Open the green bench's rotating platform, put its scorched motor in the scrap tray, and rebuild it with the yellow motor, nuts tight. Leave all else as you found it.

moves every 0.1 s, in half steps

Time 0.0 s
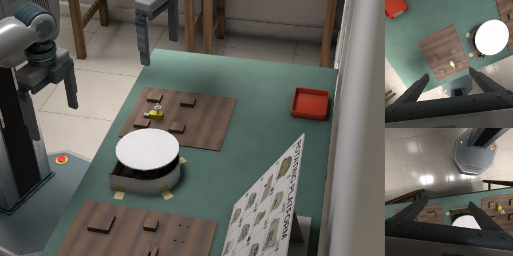C539 R412728541500600500550500586128e345673491 L473719605500600500450500414128e499657686

R499498503 L499498503
B502495496
B507483486
B514468475
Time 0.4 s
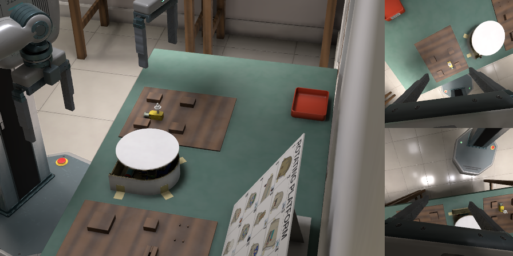C539 R409727536500600499553501585128e342673488 L471719599500600499448499415128e499657680

B518458467
B519455465
B516461469
B510475480
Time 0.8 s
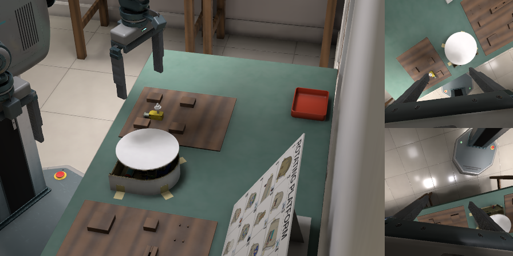C539 R394728509500600501560499580128e323673471 L461719566500600501440501420128e498657647

hold
hold
hold
hold
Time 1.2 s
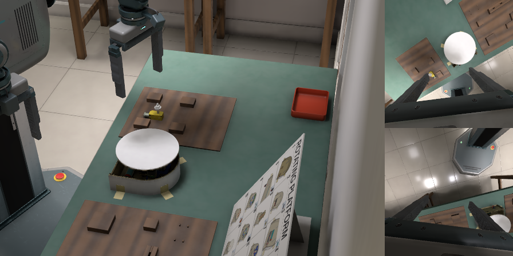C539 R394727512500600500560500580128e321672470 L462719568500600500440500420128e498657644

hold
hold
hold
hold
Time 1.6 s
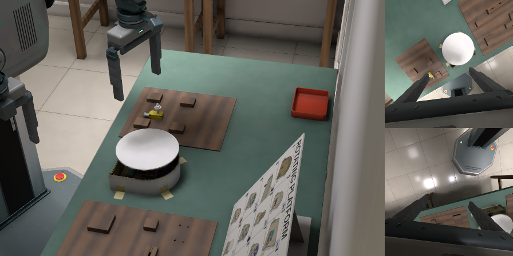C539 R393728510500600500561500579128e320673469 L461719566500600500439500420128e497657643

hold
hold
hold
R501504511504500500500 L502506495
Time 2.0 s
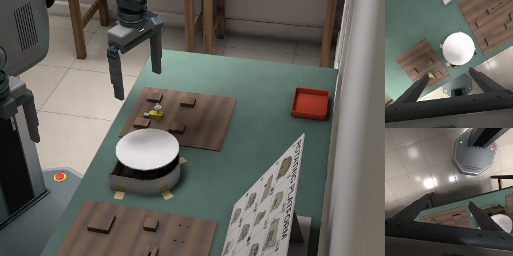C539 R393728510500600500561500579128e320673469 L461719566500600500439500420128e497657643

R506510527513502499500 L506516485
R515522560530504497500 L512538464
R524534589549510498500 L519556444
R534536619569516496500 L524570427
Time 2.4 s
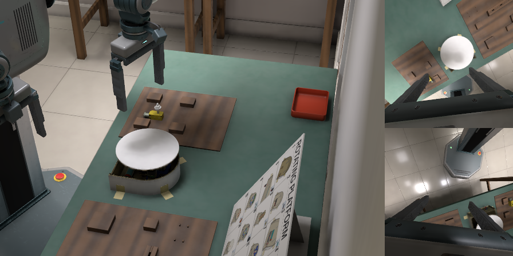C539 R396732520501598518563485576128e321676469 L463725560500600501439500420128e497660639

R541530635580522497500e499564494 L525574425
R547516639588528497500e493570495 L519562439
R553500633590534498500e489574497 L513542458
R561484615590540501500e483576498 L506522478
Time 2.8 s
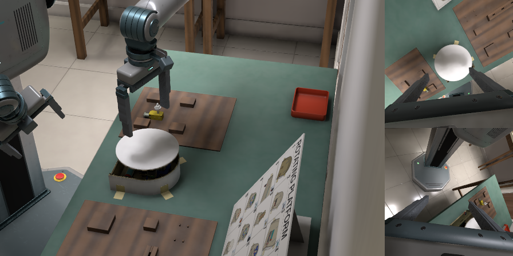C539 R403735541508579561573454551128e320687468 L467735550500600501439500420128e496667630

R570472594589546503500e482576501
R575468566587552504500
R582466541584556508500
R586470512582560512500
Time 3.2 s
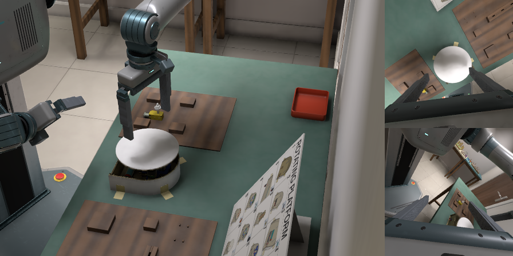C539 R415730552526544586583444503128e317699468 L467736549500600500439500420128e496668629

R591476486579564516500
R590492457577566519500
R589506435574568523500
R582530413570570528500e457572521
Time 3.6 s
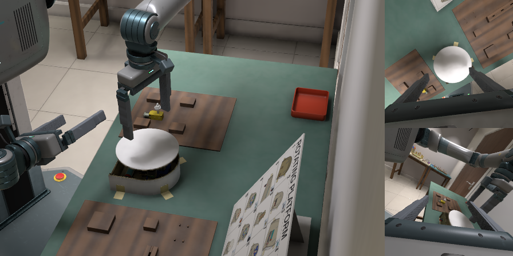C539 R430729546555512583580463453128e311711471 L467736549500600500439500420128e496668629

R575552399565570530500
R559578401555562529500
R546596413544552526500
R533602443529536519500
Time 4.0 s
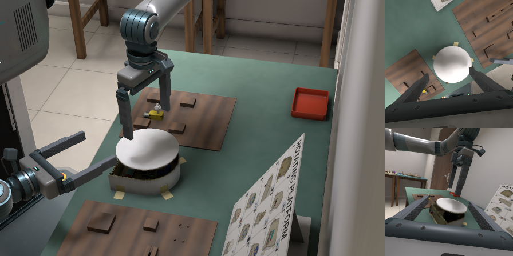C539 R439741530578500562562494422128e305723475 L467736549500600500439500420128e496668629

R521596472516522512500
R512574493
R506548503
R502524504
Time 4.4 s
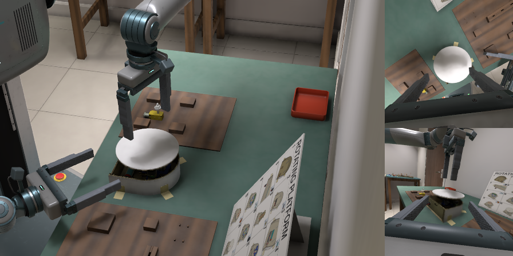C539 R442753528582500557557500418128e304732478 L467736549500600500439500420128e496668629

R500510504500500500500
hold
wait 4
R500496504 L498498505
L498496505
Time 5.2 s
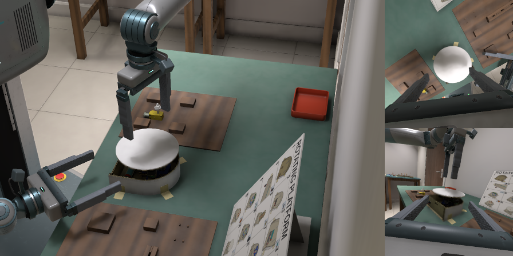C539 R442754528582500557557500418128e305733478 L467736549500600500439500420128e496668629

R498496505
hold
L500498504
hold
hold
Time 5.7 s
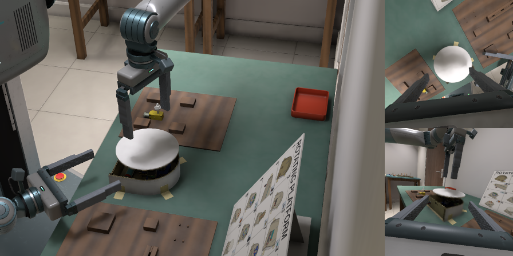C539 R442754528582500557557500418128e305733478 L467735550500600500439500420128e496668630

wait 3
R506500506
R515504510
R530510522
R545514532e551524501
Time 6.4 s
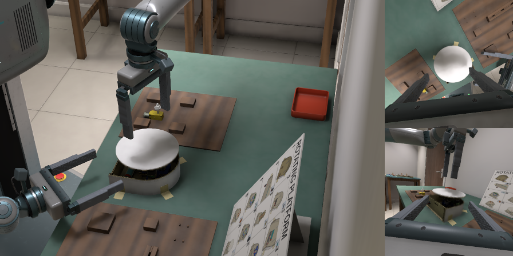C539 R444754530582500557557500418128e307734479 L467735550500600500439500420128e496668630

R556514540e563528502
R562510546e570526502
R564506549
R566500548
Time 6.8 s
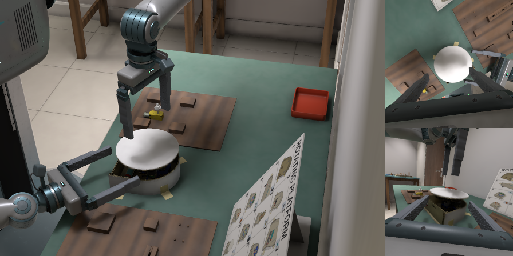C539 R453757536582500557557500418128e317739479 L467735550500600500439500420128e496668630

R566498548
R565498547
R558498543
R548498537
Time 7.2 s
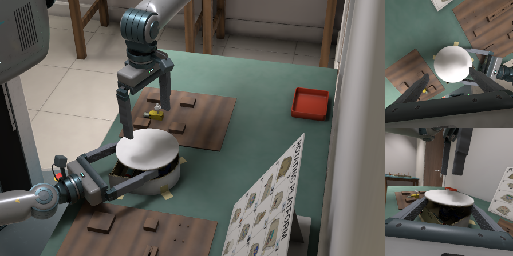C539 R464757543582500557557500418128e328742480 L467735550500600500439500420128e496668630

R533498527
R520498516
hold
hold
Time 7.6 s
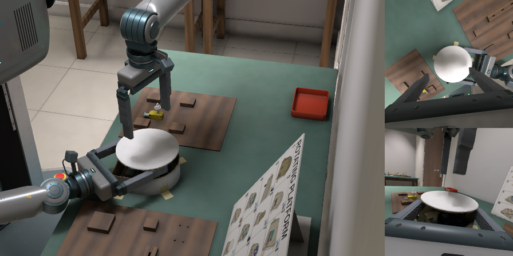C539 R468757547582500557557500418128e333743481 L467735550500600500439500420128e496668630

hold
R499498503500500500497
hold
R499498503500500500497
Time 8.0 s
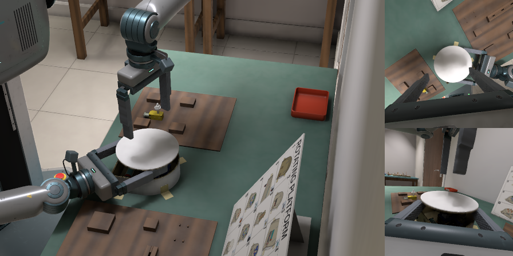C539 R468757547582500557557500418125e333743481 L467735550500600500439500420128e496668630

hold
R501498502500500500497
hold
R499498503500500500497
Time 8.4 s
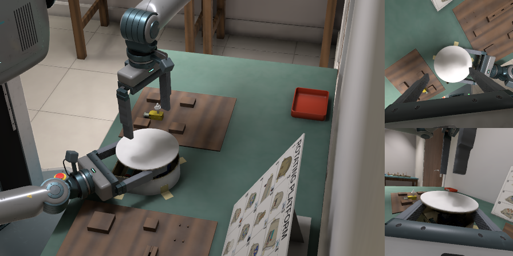C539 R468757547582500557557500418119e333743481 L467735550500600500439500420128e496668630

hold
R499498503500500500497
hold
R499498503499500498497
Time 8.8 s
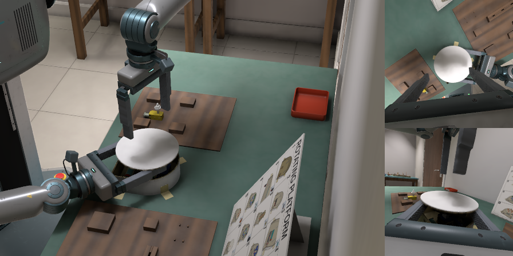C539 R468757547582500557557500418115e333744481 L467735550500600500439500420128e496668630

hold
R499498503500500500497
R499498503500500500497
R499498503500500500497
R499498503500500500497
R499498503500500500497
R499498503500500500497
R499498503500500500497
R498498501500500500497
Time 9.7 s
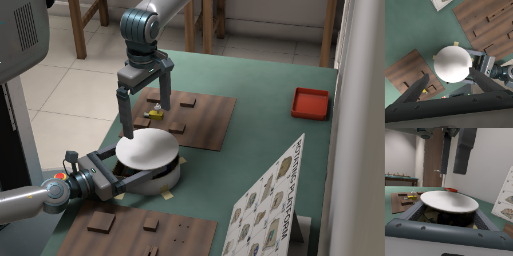C539 R468757547582500557557500418114e333744482 L467735550500600500439500420128e496668630

R495496498500500500497 L501500502
R494496497500500500497
R494496497500500500497
R495494498
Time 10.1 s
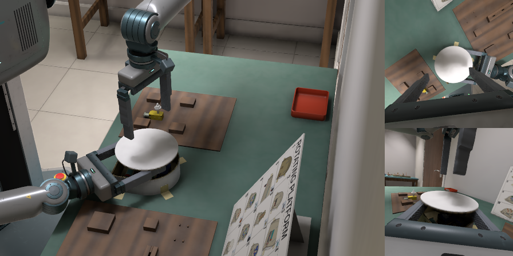C539 R468757546582500557557500418114e333744481 L467736550500600500439500420128e496668630

R495492498
R496490500
R498488501
R499488503
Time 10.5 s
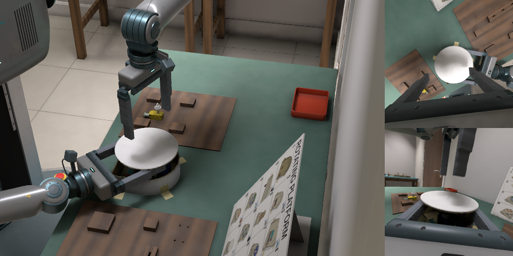C539 R468756546582500557557500418114e333743481 L467736550500600500439500420128e496668630

R499486503
R501480502498500501497
R500468500498500501497
R497458486500500500497
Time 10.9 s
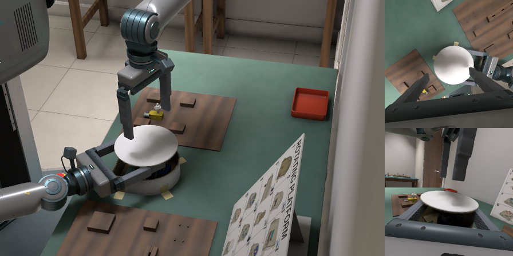C539 R468753546582500557557500418114e333741480 L467736550500600500439500420128e496668630

R489456463500500500497
R476466431
R466480402e453454478
R457492380e446456482
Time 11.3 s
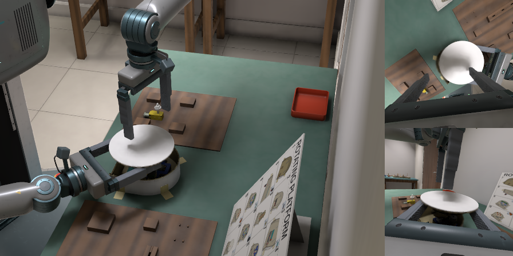C539 R465747537582500557557500418114e328734477 L467736550500600500439500420128e496668630

R453498370e446460484
R452500364e450464489
R452502364e458470491
R455500369e467474493 L498502501500500500460
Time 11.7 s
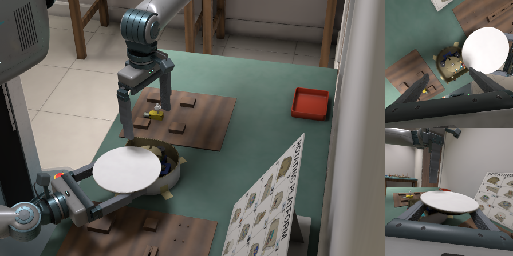C539 R458748515582500557557500418114e320728474 L467736550500600500439500420128e496668630

R458502379e477478495 L497508499500500500460
R465500400e486484496 L497522495500500500461
R475500429e492488498 L497538490
R484500459 L497554486
